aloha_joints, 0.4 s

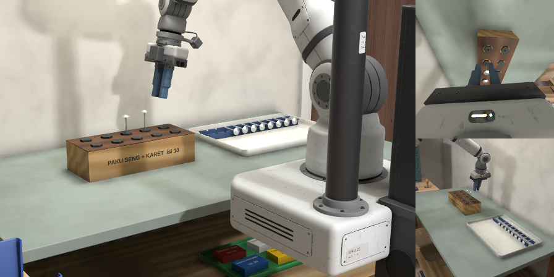R joints 1 38 86 17 60 71, 654 41 163, -4 25 -97, -99 -15 1, 18. Torso joints 574. Base. Camera -813 948 506, 78 -56 -26, -58 -81 0
[0.026, 0.667, 1.501, 0.294, 1.045, 1.236, 0.16, 0.574, 0.000, 0.000, 0.000]

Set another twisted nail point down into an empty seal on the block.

[0.129, 0.658, 1.546, 0.421, 0.976, 1.339, 0.16, 0.574, 0.000, 0.000, 0.000]
